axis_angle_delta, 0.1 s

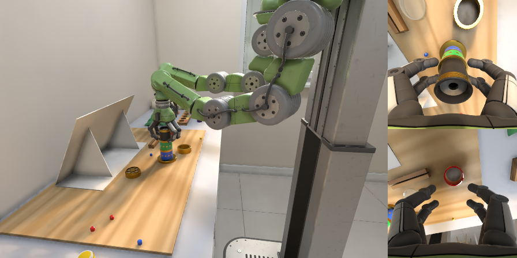R 563 -382 919, -1 1 -100, -26 -96 -1, 60, tips 18 -39 146, 18 38 147, -18 38 147, -18 -38 147. L 499 -82 904, 0 -1 -100, -95 31 0, 49, tips 18 33 132, 18 -32 131, -18 -31 132, -18 32 132. Base. Camera 232 729 1260, 16 -93 -34, -99 -16 -2

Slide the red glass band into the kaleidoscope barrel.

right position: 1.6 -0.9 -1.4; rotation: -0.22 -0.25 -0.94 2.7; gripper: 6.1; thumb: 0.0 0.0 0.0; index: 0.0 0.0 0.0; middle: 0.0 0.0 0.0; ring: 0.0 0.0 0.0
left position: 0.0 0.1 2.0; gripper: 5.6; thumb: 0.0 0.3 0.3; index: 0.0 -0.4 0.4; middle: 0.0 -0.5 0.4; ring: 0.0 0.5 0.4
base: 0.0 0.0 0.0
